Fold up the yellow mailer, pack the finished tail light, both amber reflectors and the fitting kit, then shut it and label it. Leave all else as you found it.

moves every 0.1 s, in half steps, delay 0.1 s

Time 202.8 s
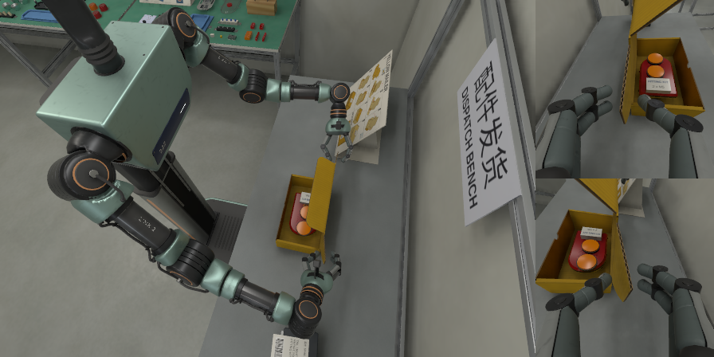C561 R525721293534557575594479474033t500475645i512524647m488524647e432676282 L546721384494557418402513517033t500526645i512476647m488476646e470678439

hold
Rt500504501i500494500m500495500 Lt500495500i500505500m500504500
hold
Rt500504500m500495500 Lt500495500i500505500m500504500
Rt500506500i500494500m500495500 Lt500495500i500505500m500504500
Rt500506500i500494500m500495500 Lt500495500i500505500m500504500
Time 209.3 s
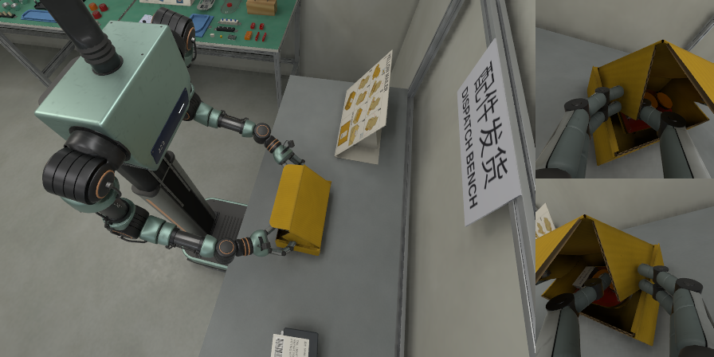C561 R497740315590534528514537408034t500474645i512525646m488526647e373692318 L513739377566534433444463426003t500510646i512491647m488489647e403692435

R444496484
R434498466
R438492448
R452480434
R492458436498490502500
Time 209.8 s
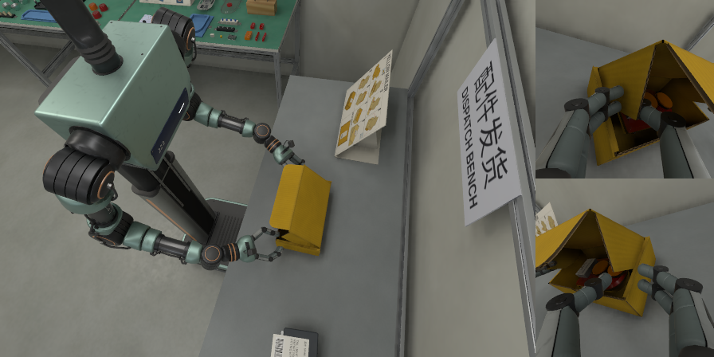C561 R485739309590534528514537408033t500474645i512525646m488525647e362688311 L513739377566534433444463426003t500510646i512491647m488489647e403692435

R548440458494476506500
R590426480488464510500
R608426494484456514500
R602436516482448518500
R586454544480440520500
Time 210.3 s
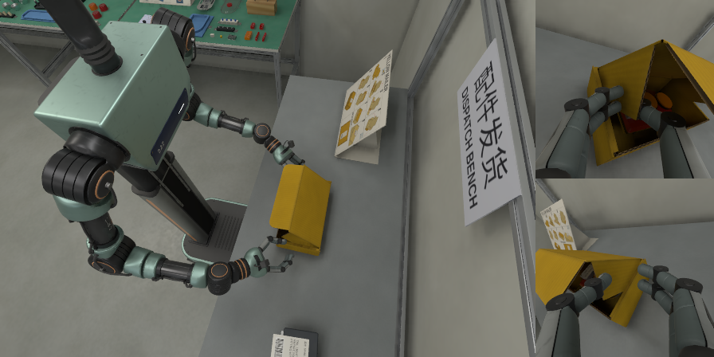C561 R496725300579542545533532411033t500474645i512525646m488525647e374689291 L513739377566534433444463426003t500510646i512491647m488489647e403692435

R566476576482444518500 Li500508498
R546498602486458514500
R532514610490472510500
R524520600494482506500
R510522572496488502500
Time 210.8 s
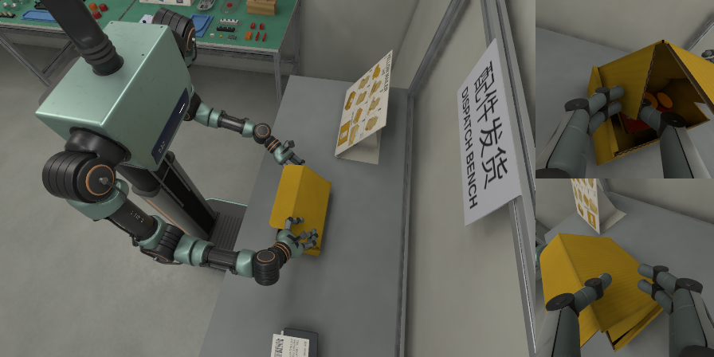C561 R512721320550558564562527427033t500474645i512525646m488525647e407692303 L514739377566534433444463426003t500510646i512491647m488489647e403692435

R492526536
R484522510
R488512498
hold
hold
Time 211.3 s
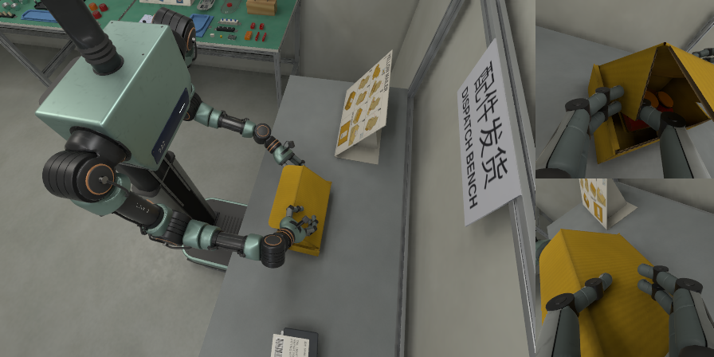C561 R513725330546560566566527430033t500475645i512525646m488525647e409693311 L513740377566534433444463426003t500509646i512491648m488489647e403692435

hold
Rt500499501 Lt500494497i500504498m500507497
Lt500500499i500501500m500501500
Lt500502500i500499500m500499500
Lt500503500i500497500m500497500
L498496498500502500500t500503500i500496500m500496500
Lt500508499i500492499m500492499
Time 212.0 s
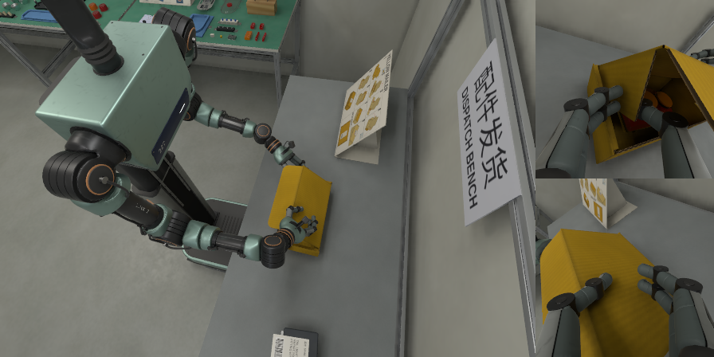C561 R512725329546560566566527430033t500475646i512525646m488525647e409693311 L513740377565534432443462427007t500512646i512489648m488487647e403692435

Lt500514500i500484499m500484499
Li500484499m500484499
R496500500t500499500 Lt500507500i500491499m500487499
Li500499500m500496500
Lm500505500
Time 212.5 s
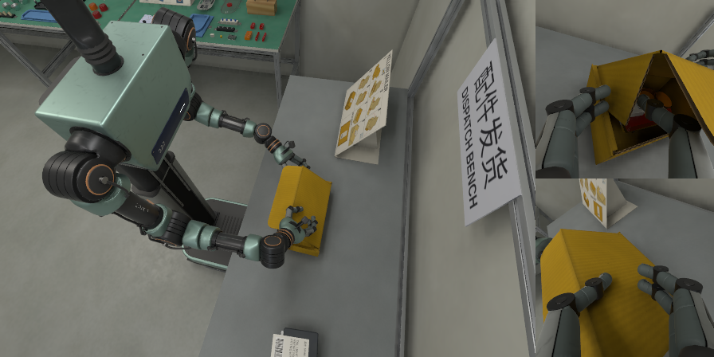C561 R512726329546560566566527430033t500474646i512525646m488525647e409693311 L513740376565534432443462427037t500525646i512473646m488470646e404692435

Lm500507501
hold
Li500501500
L488498508
L470496520
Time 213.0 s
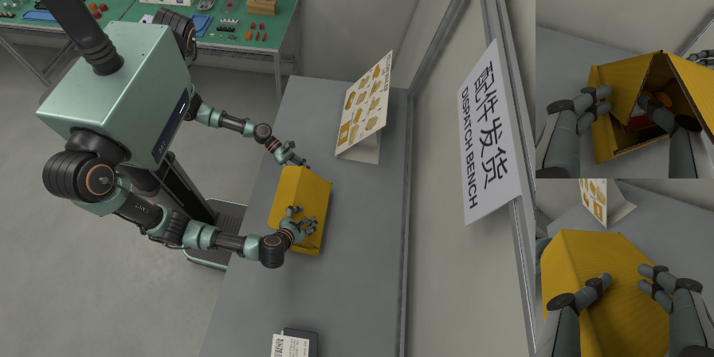C561 R512726329546560566566527430033t500475646i512525646m488525647e408693311 L513740376565534432443462427034t500525646i512475647m488475647e403692435

L458496540
L458496562
L470490578
L488478582
L500476564
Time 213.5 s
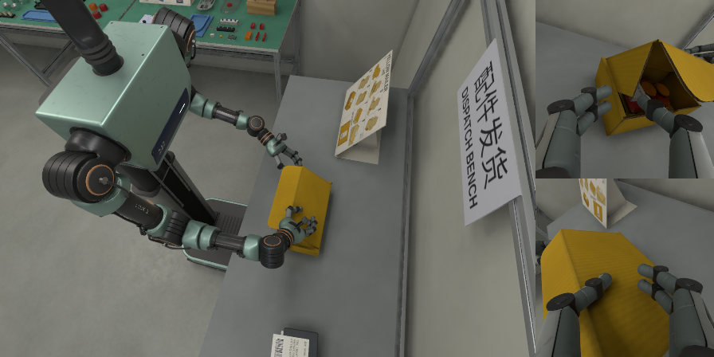C561 R512726329546560566566527430033t500475646i512525646m488525647e408693311 L506739388565534432443462427033t500525646i512475647m488475647e397688448

L502486532
R498500498500500500500 L500494508
hold
Rt500498500
hold
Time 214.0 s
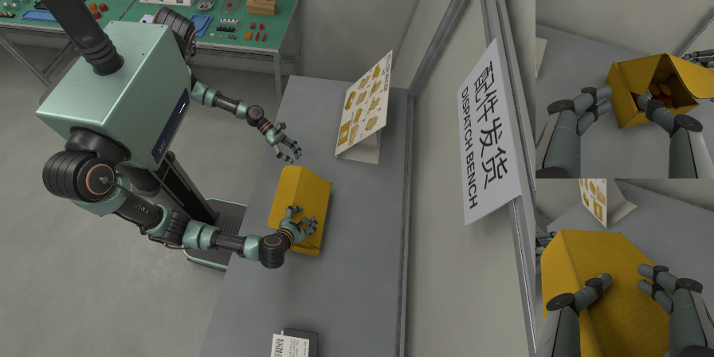C561 R512726329546560566566527430033t500474646i512525646m488525647e408693311 L506736396565534432443462427033t500525646i512475647m488475647e398685458

L494492500500502500500t500495500i500504500m500505500
L474460502494514504500t500494500i500505500m500506500
R496498500500500500500t500499501 L452424502488530510500i500505500m500506500
L438406494484542514500t500494500i500505500m500506500
Rt500500501 L436408480482546516500t500494500i500505500m500506500
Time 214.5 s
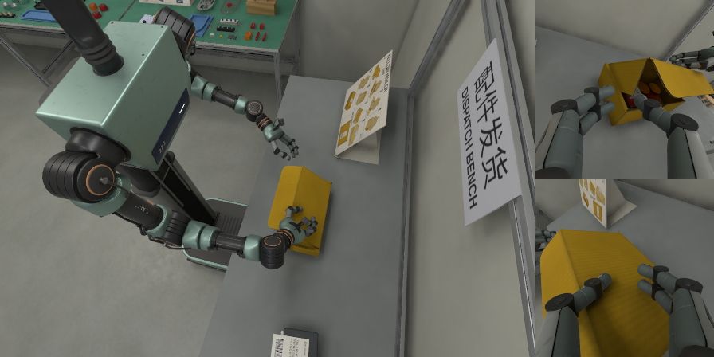C561 R512726329546560566566527430034t500474645i512525646m488525647e408693311 L501729397557533425438458434024t500520646i512479647m488480647e398681466

R496500500 L444428452480552518500t500494500i500505500m500506500
R496500498500502500500 L452450426478554518500t500494500i500505500m500506500
Rt500498500 L464476402482544514500t500494500i500505500m500506500
R496500498t500498500 L470496390488530510500t500495500i500505500m500506500
Rt500498500 L476510384492522508500t500494500i500505500m500506500
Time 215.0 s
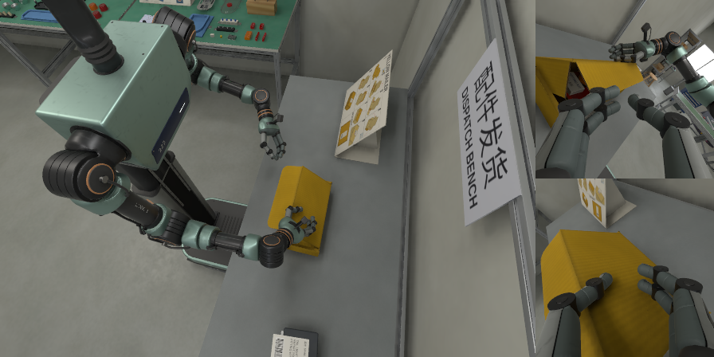C561 R512726329546560565565527429033t500475646i512525646m488525647e408693311 L487713383516525404425440472008t500512646i512486647m488488647e405683467

L478514388494518506500t500495500i500505500m500506500
L484516398494514504500i500505500
R494500500 L488520416496512502500i500506500
L496528454498508498500t500496498i500503499m500504498
L502536484500504492500t500492497i500505498m500507497
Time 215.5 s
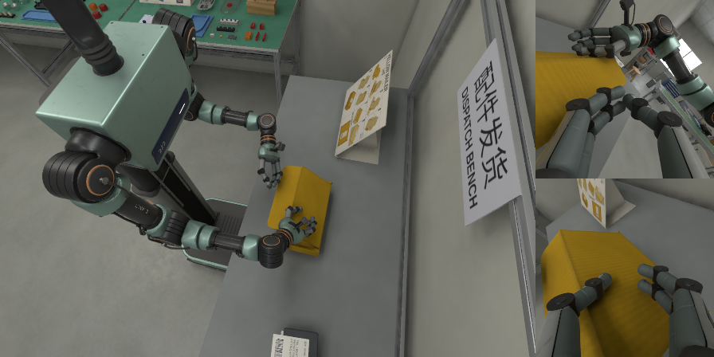C561 R512726329546560565565527429033t500474646i512525646m488525647e407693312 L482717356501519402425435487000t500506646i512493647m488495647e406693434

Rt500499500 L504540500500504484500t500489495i500507497m500509496
L506536500500504476500t500491496i500506497m500507497
L506536500500504472500t500499499i500500499m500502499
R496500500 L506534498500506470500t500501500i500499500m500500499
R496500500498500498500 L508532498500506470500t500500499
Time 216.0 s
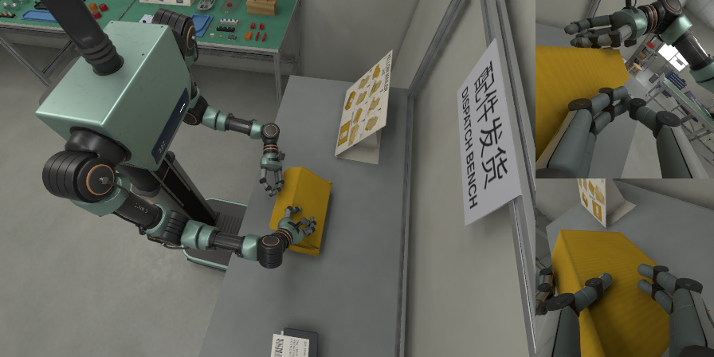C561 R511726329546560565565527429033t500475645i512525646m488525647e407693311 L484727353499519402416447491000t500503645i512495646m488497646e410693431

L510530498500506468500t500498499i500501500m500502499
R496500502 L512528498500506468500t500497499
L514528496500506468500
R496502500 L520528494500506468500
L526530494500506468500t500498499
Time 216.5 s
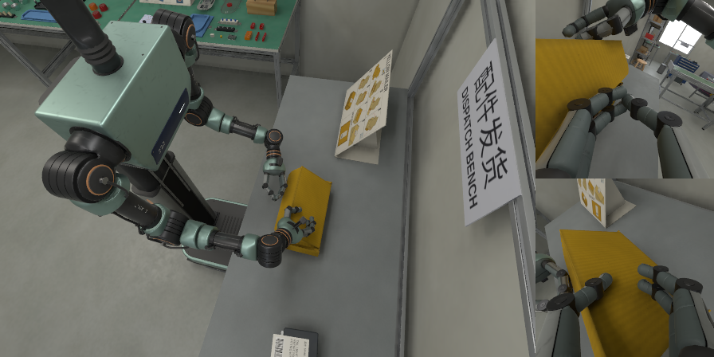C561 R511726329547560565565526429033t500475645i512525646m488525647e407693312 L486735353499519402404472495000t500505645i512495646m488497646e415694429

R496502500500498500500t500498500 L530530492500508464500m500501499
R494502502500498498500 L532530492502508468500t500499499
R492504502498496498500 L524514494502498514500
R490506502496496496500t500497501 L512498496504486570500t500498499
R488508502496496494500 L506494502514476592500t500497499m500502499
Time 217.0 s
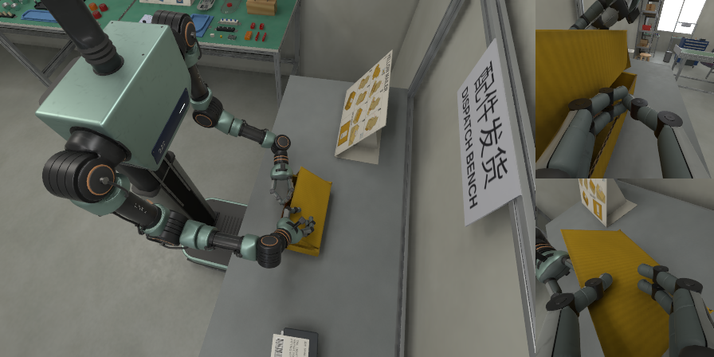C561 R510727330546560565566526429033t500475645i512525646m488525647e406693312 L493742351499519402401490499000t500505645i512496646m488496646e425694427

R486512504496496494500 L506496508524470590500
R484514504496494494500 L508500512532466582500
R484518504494492494500 L508502514536460578500
R484520504494492492500 L506508516534462564500
R484522504492492492500 L498512518526476538500m500501500
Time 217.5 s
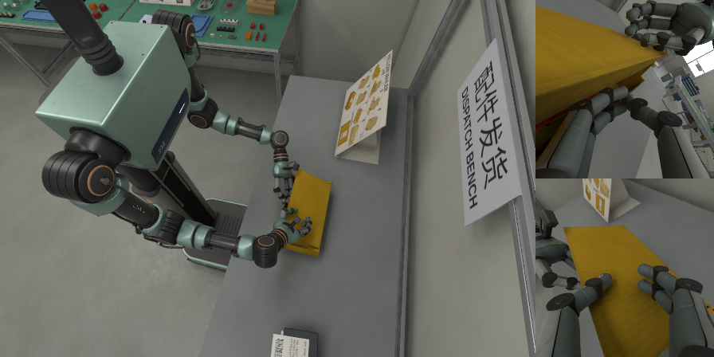C561 R508730330547560565570520431033t500475645i512525646m488525647e403694313 L495742353505540408437430466000t500505645i512496646m488497646e419694426

R482522504492492492500 L488510520518492514500
R480516506494492494500 L476498528t500498499
R478512506496494494500 L470486536m500501500
R478512506496494494500 L472480544m500501499
R480516506494492492500 L480480552
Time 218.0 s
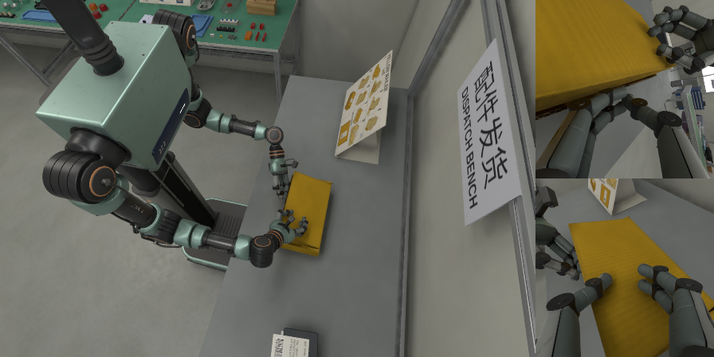C561 R504735331547560565575512435033t500475645i512525646m488525647e400694314 L491744359507553416453427450000t500505645i512495646m488496647e412694428

R486520504494492494500t500499500 L490480554
R490524502494494494500t500501500m500496499 L498484546t500498499
R492524502494494494500 L500490526t500497499m500502499
R492526502496494494500m500495499 L500496508
R492524502496494494500m500495499
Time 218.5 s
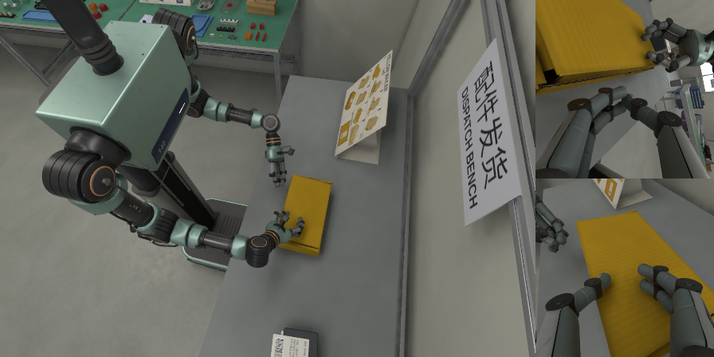C561 R501739332547560565579503439035t500473646i512525646m488527647e397694314 L489740370506553415453427450000t500504645i512495646m488496646e410693440

R494522502m500495499 Lt500498499
R496512502498498498500
Rm500495500
R498502500m500496500
hold
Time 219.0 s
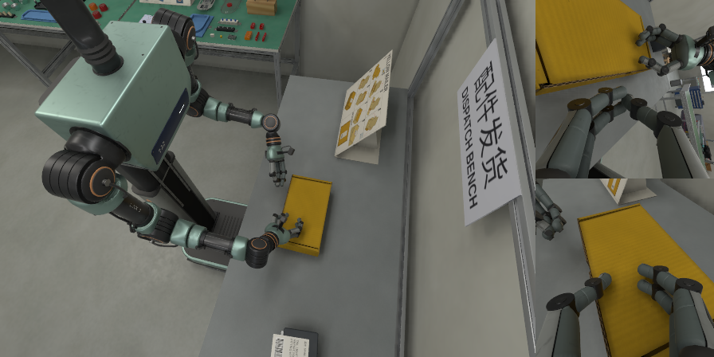C561 R500743332547560565581499442033t500474646i512525646m488523646e397694314 L489740370506553415453427451000t500504645i512495646m488496646e410693440

Rm500498500
hold
hold
Rm500499500
hold
hold
Rm500499500
Rm500500501
Rm500501500
hold
hold
hold
R498500500
hold
Rm500501501
hold
Rm500501501
hold
Rm500501500
hold
Rm500502500
hold
hold
hold
hold
Rm500502501
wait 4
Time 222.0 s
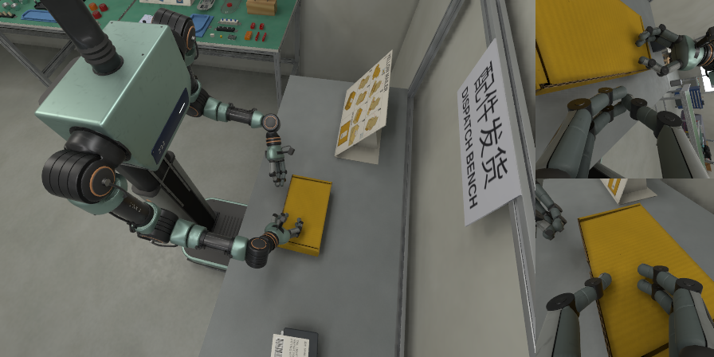C561 R500743332547560565581499442033t500474646i512525646m488524647e397694314 L489740370506553415453427451000t500505645i512495646m488496646e410693440

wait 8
Lt500499499
Rm500503501
Lt500498499
R496494498500502502500t500504500i500496500m500498501 L500494508502498498500t500498499
R484458484498514506500t500505499i500497500m500497500 L506474542516498492500t500501500i500499500m500498500
R468418468494528512500t500511497i500492498m500491498 L510454580532496482500t500507500i500494500m500493500
R444412446490542518500t500516495i500489497m500487496 L510440600548496474500t500511501i500491501m500489501
R426432430488552522500t500499501i500500501m500499500 L508438602556494468500t500510501
R418450418486556524500m500504501 L512438598562494464500i500495500
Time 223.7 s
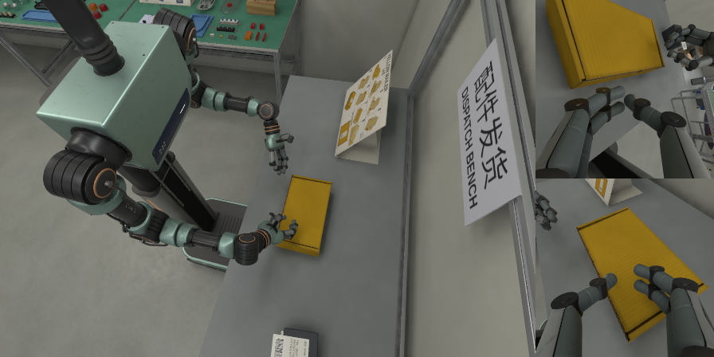C561 R495732326552566554570503429016t500484643i512518645m488517645e387694315 L491733383515567428448443437002t500510645i512491646m488491646e407690452

R420460414486556524500i500506502 L514442594562494466500m500498500
R420462412488558524500 L518440598556494470500
R420464414488556522500i500501500 L516444596546494476500
R426466422488546518500t500499500 L510464566526496484500
R434470430492534516500 L502486526510498494500
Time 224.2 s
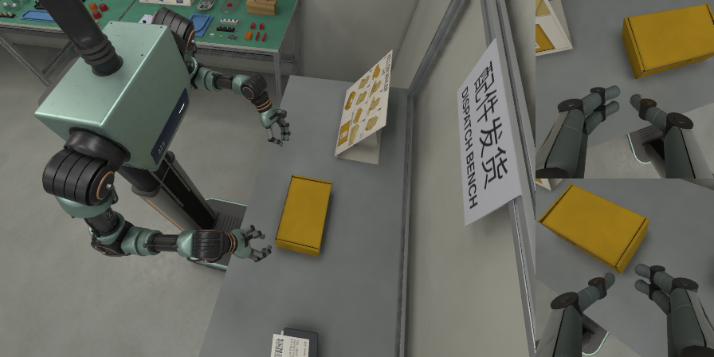C561 R474721303555582518527503404025t500478646i512521647m488521646e365689303 L495718409539586468443495418013t500516646i512486646m488486647e407681470

R448476442494524512500
R472488466
hold
R500500500500502500500
hold
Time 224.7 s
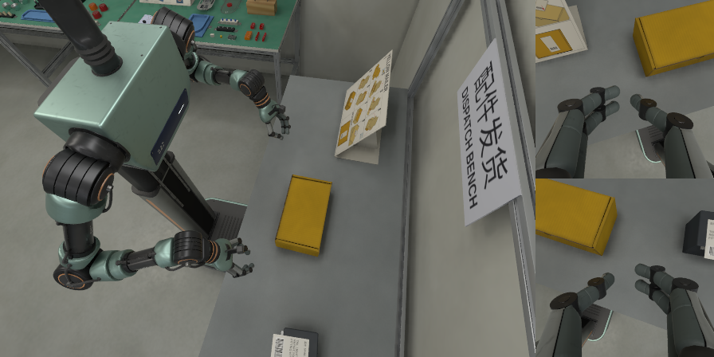C561 R463716291550587505509500400026t500478646i512521647m488521646e356679282 L496716412541587472443500418013t500516646i512486646m488486647e407679473

hold
hold
hold
L500500498
R500500500
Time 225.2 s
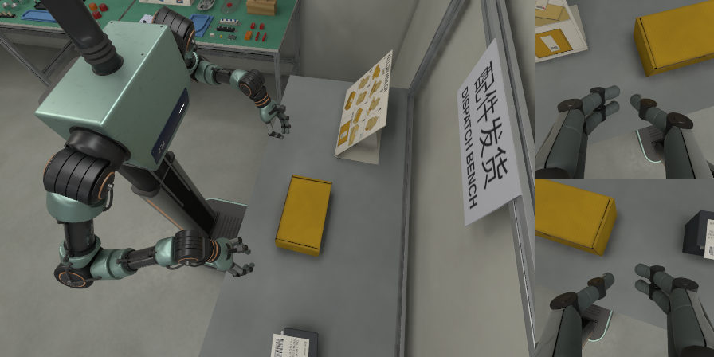C561 R464716292550587504508500400026t500478646i512521647m488521646e356679283 L496716413541587472443500418013t500516646i512486646m488486647e407679473

hold
hold
hold
hold
B502494496
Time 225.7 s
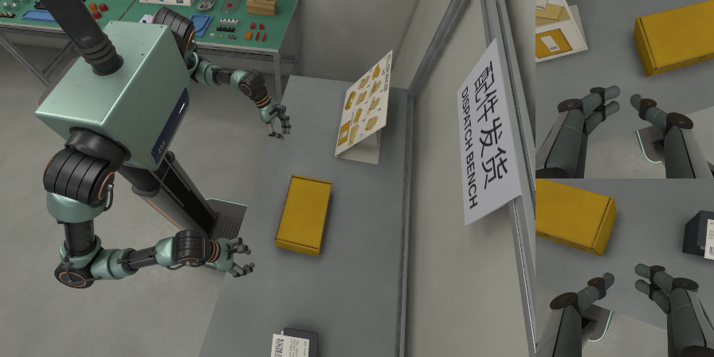C561 R464717292550587504508500400026t500478646i512521647m488521646e356679283 L496716412541587472443500418013t500516646i512486646m488486647e407680473

B507484489
B513470481
B518458474
B521449468
B523441463
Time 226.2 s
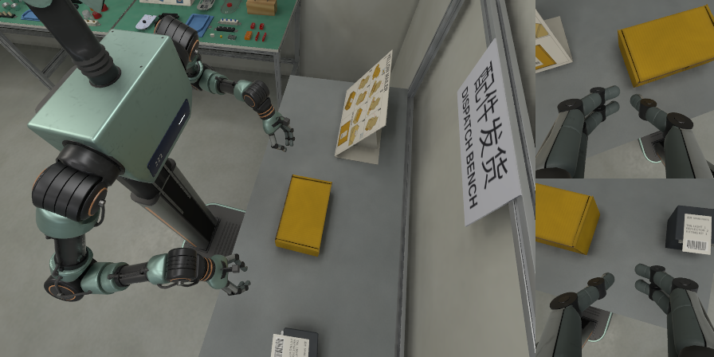C561 R460716275550587501503499400026t500478646i512521647m488521646e354679273 L500716393539586469438500421013t500516646i512486646m488486647e413680461

B524439462
B524438460
B523442462
B520448466
B518455472
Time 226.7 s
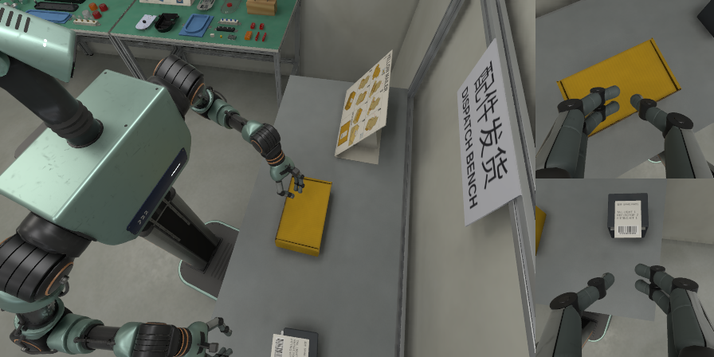C561 R449717232550587495489500401026t500478646i512521647m488521646e343679247 L504716344535587465428500430013t500516646i512486646m488486647e427680424

R498498504 B513467479
B508481487
hold
hold
hold
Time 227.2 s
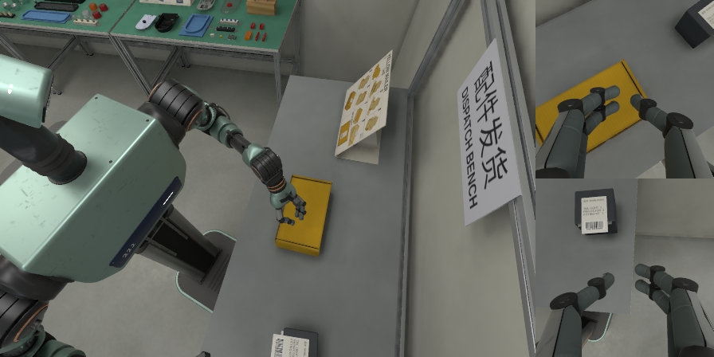C561 R442717215550587492484500401026t500478646i512521647m488521646e336679235 L503716324533587463425501434013t500516646i512486646m488486647e433679406

hold
hold
hold
hold
hold
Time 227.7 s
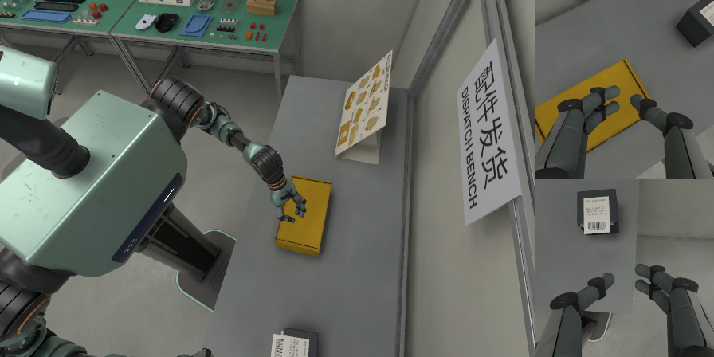C561 R442717216549587492484500401026t500478646i512521647m488521646e336679235 L503716326533587463425500434013t500516646i512486646m488486647e432680406

hold
hold
R522514516510502494500
R544532530522506486500
R556540538538510476500
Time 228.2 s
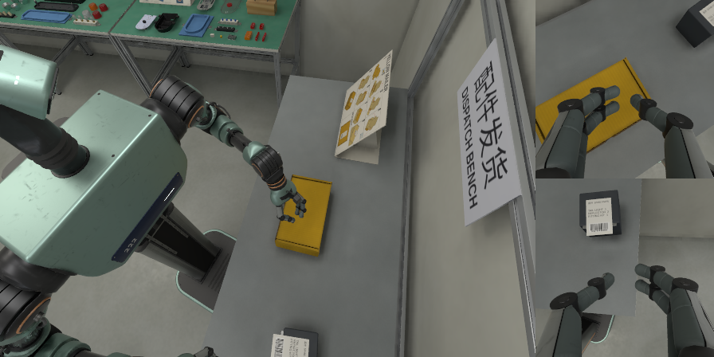C561 R445719219552586495483505402026t500478646i512521647m488521646e337680237 L503716326533587463425500434013t500516646i512486646m488486647e432680406

R552538536548512468500
R550536534554512464500
R546538532556514462500
R550540530558514462500
R550540526556514464500
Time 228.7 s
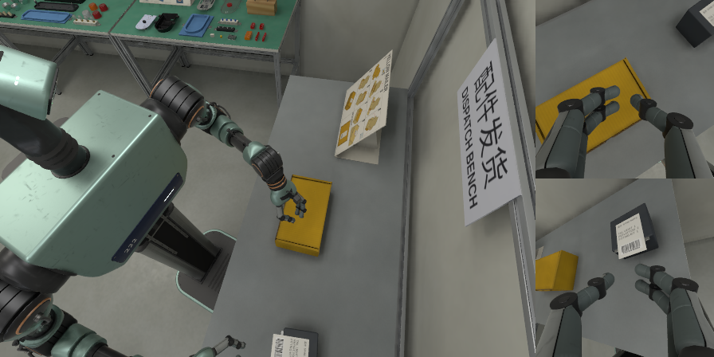C561 R459728229574564522481551416026t500478646i512521647m488521646e342685244 L503716326533587463425500434013t500516646i512486646m488486647e432680406

R554540518542512472500
R552538512526508482500
R534522506512504492500
R512508502
R498500500
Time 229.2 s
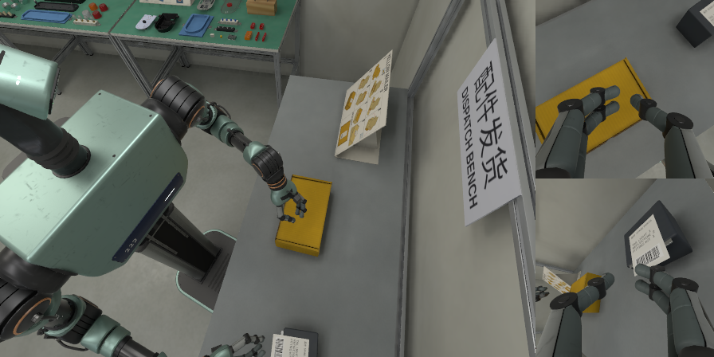C561 R471736232585542530486574435026t500478646i512521647m488521646e353690251 L504716326533587463425500434013t500516646i512486646m488486647e432680406

hold
hold
hold
R496520500522504494500
R494542496546508486500
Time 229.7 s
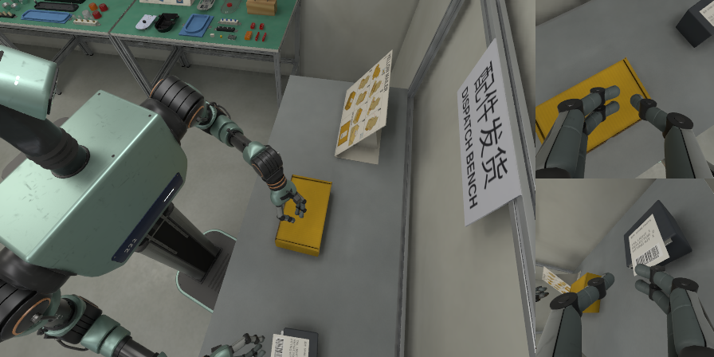C561 R471736232586542531487575435026t500478646i512521647m488521646e354690251 L503716326533587463425500434013t500516646i512486646m488486647e432680406

R494552492558510484500
R500548492558510484500
R508544494558512484500
R516538494556512484500
R530524494544508488500
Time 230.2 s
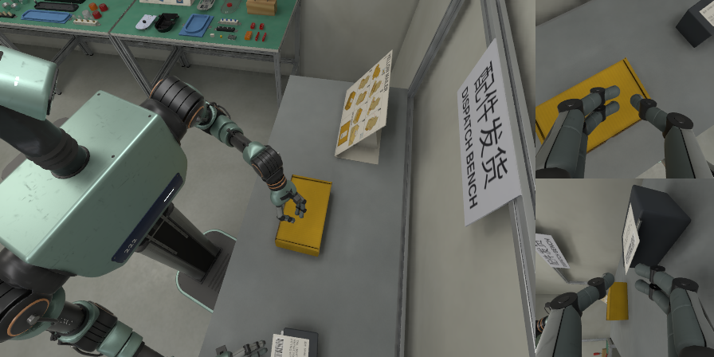C561 R471748231593512536495598481026t500478646i512521647m488521646e364693247 L503716326533587463425500434013t500516646i512486646m488486647e432680406

R544512494530506492500
R544504494516504496500
R534502496
R518498498
R506498500
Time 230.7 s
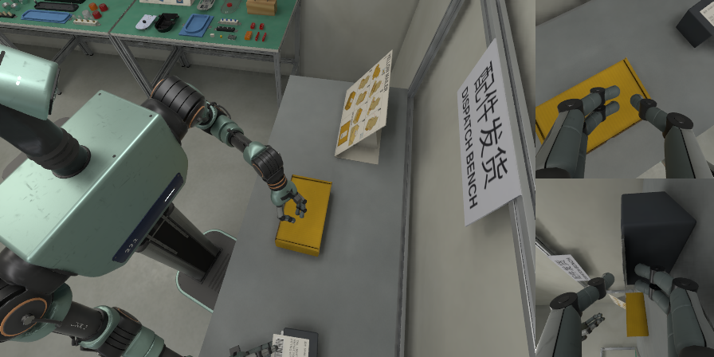C561 R481751229594500534500600500026t500478646i512521647m488521646e382693243 L504716326533587463425500434013t500516646i512486646m488486647e432680406

hold
hold
Rt500504500i500496500m500497500
Rt500506500i500494500m500496500
Rm500496500
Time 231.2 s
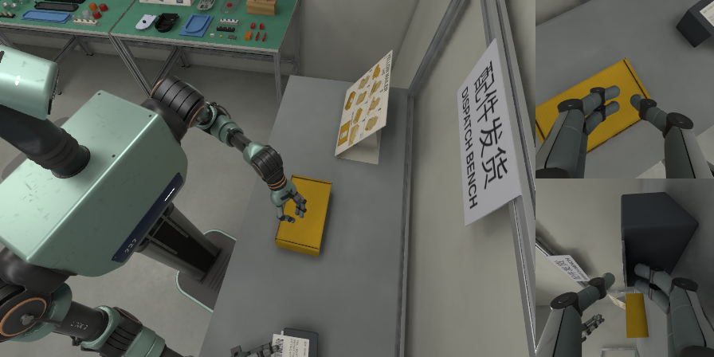C561 R482751229594500534500600500023t500479646i512520647m488520646e383693243 L504716326533587463425500434013t500516646i512486646m488486647e432680406

Rt500506500i500494500m500496500
Rt500506500i500494500m500496500
Rt500506500i500494500m500496500
Rt500506500i500494500m500495500
Rt500506500i500494500
